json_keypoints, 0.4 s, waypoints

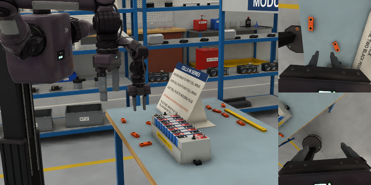R 455 -378 365, 0 0 -100, 0 -100 0, 110. L 365 350 97, 0 -1 -100, 89 46 0, 38. Base. Camera 808 -1437 638, -23 94 -24, 97 23 -3
{"right": {"points": [455.2, -378.5, 485.4, 454.9, -313.4, 365.5, 454.9, -443.4, 365.4]}, "left": {"points": [364.4, 351.1, 217.2, 390.8, 363.8, 97.2, 338.8, 337.0, 97.2]}, "base": [0.0, 0.0, 0.000]}

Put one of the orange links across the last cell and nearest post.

{"right": {"points": [454.8, -378.2, 485.6, 454.5, -313.1, 365.7, 454.5, -443.1, 365.6]}, "left": {"points": [259.9, 405.3, 173.2, 286.3, 417.0, 53.1, 233.5, 391.8, 53.3]}, "base": [0.1, 0.0, 0.000]}
